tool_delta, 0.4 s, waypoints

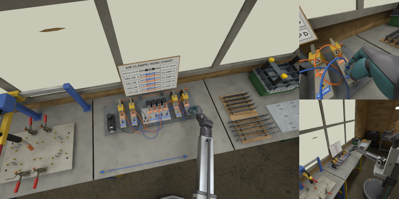R 297 1089 484, -57 74 36, 61 8 79, 0, tips 14 40 122, 16 63 122, 7 33 70, -8 29 64, -17 31 56. Base. Camera 1165, -2 88 47, 100 2 0

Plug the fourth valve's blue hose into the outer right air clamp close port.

R494500507500500500500t502521490i503480494m500500500r500500499l501500500 B500500500
